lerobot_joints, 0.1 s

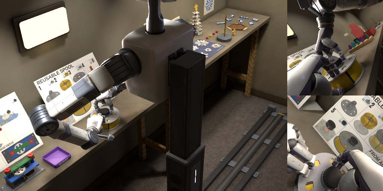R joints 22 22 -67 114 -1 -78 54, 401 8 75, 1 -1 -100, 95 32 0, 59, tips 16 10 124, 24 83 125, 5 84 125, -10 42 57, -22 41 52. L joints 48 50 -123 102 -101 -46 148, 352 83 46, 38 -56 -73, -41 61 -68, 31, tips 15 -24 124, 24 -70 125, 6 -70 125, -10 -40 66, -22 -39 60. Torso joints 874. Base. Camera -823 1100 1199, 55 -64 -54, -77 -63 -4
{"right_j1.pos": 22.1, "right_j2.pos": 22.3, "right_j3.pos": -67.5, "right_j4.pos": 113.7, "right_j5.pos": -0.6, "right_j6.pos": -78.2, "right_j7.pos": 53.7, "right_grip.pos": 61, "right_thumb_x.pos": 15.6, "right_thumb_y.pos": 9.6, "right_thumb_z.pos": 124.5, "right_index_x.pos": 23.9, "right_index_y.pos": 83.3, "right_index_z.pos": 125.5, "right_middle_x.pos": 5.4, "right_middle_y.pos": 83.7, "right_middle_z.pos": 125.3, "right_ring_x.pos": -10.2, "right_ring_y.pos": 42.2, "right_ring_z.pos": 57.1, "right_little_x.pos": -22.1, "right_little_y.pos": 40.9, "right_little_z.pos": 51.5, "left_j1.pos": 48.5, "left_j2.pos": 49.6, "left_j3.pos": -123.4, "left_j4.pos": 102.2, "left_j5.pos": -101.0, "left_j6.pos": -45.8, "left_j7.pos": 148.3, "left_grip.pos": 33, "left_thumb_x.pos": 15.1, "left_thumb_y.pos": -23.9, "left_thumb_z.pos": 124.3, "left_index_x.pos": 23.6, "left_index_y.pos": -70.1, "left_index_z.pos": 124.8, "left_middle_x.pos": 6.4, "left_middle_y.pos": -70.2, "left_middle_z.pos": 125.2, "left_ring_x.pos": -9.7, "left_ring_y.pos": -40.4, "left_ring_z.pos": 65.8, "left_little_x.pos": -21.7, "left_little_y.pos": -38.9, "left_little_z.pos": 59.6, "t1.pos": 874.0, "forward.pos": 0.0, "left.pos": 0.0, "turn_left.pos": 0.0}

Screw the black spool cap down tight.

{"right_j1.pos": 33.1, "right_j2.pos": 30.9, "right_j3.pos": -73.3, "right_j4.pos": 112.1, "right_j5.pos": 24.3, "right_j6.pos": -58.5, "right_j7.pos": 27.4, "right_grip.pos": 67, "right_thumb_x.pos": 15.1, "right_thumb_y.pos": 6.9, "right_thumb_z.pos": 124.4, "right_index_x.pos": 24.0, "right_index_y.pos": 86.0, "right_index_z.pos": 125.4, "right_middle_x.pos": 6.4, "right_middle_y.pos": 85.6, "right_middle_z.pos": 125.3, "right_ring_x.pos": -10.2, "right_ring_y.pos": 40.3, "right_ring_z.pos": 62.7, "right_little_x.pos": -21.5, "right_little_y.pos": 39.9, "right_little_z.pos": 55.4, "left_j1.pos": 48.5, "left_j2.pos": 49.5, "left_j3.pos": -123.5, "left_j4.pos": 101.9, "left_j5.pos": -100.7, "left_j6.pos": -45.3, "left_j7.pos": 148.4, "left_grip.pos": 29, "left_thumb_x.pos": 15.2, "left_thumb_y.pos": -23.3, "left_thumb_z.pos": 124.8, "left_index_x.pos": 23.6, "left_index_y.pos": -70.2, "left_index_z.pos": 124.8, "left_middle_x.pos": 6.4, "left_middle_y.pos": -62.9, "left_middle_z.pos": 123.7, "left_ring_x.pos": -9.7, "left_ring_y.pos": -40.5, "left_ring_z.pos": 65.9, "left_little_x.pos": -21.5, "left_little_y.pos": -38.9, "left_little_z.pos": 59.7, "t1.pos": 873.6, "forward.pos": 0.1, "left.pos": 0.0, "turn_left.pos": 0.0}
